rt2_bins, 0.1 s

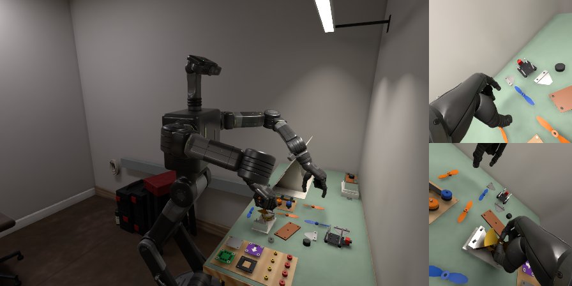R 333 -28 926, 0 0 -100, 99 -17 0, 3, tips 18 34 106, 18 59 108, 6 45 62, -10 42 56, -22 42 51. L 530 104 983, 0 0 -100, -94 34 0, 44, tips 15 -6 124, 15 -87 126, 6 -44 74, -10 -40 66, -21 -39 59. Base. Camera 437 -945 1463, -34 91 -25, 94 35 0

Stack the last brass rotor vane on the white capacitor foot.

0 128 128 128 128 128 126 255 128 128 128 128 128 128 128 128 128 128 128 128 128 128 128 128 128 128 128 128 128 140 128 128 128 128 128 128 128 128 128 128 128 128 128 128 128 128 128 128
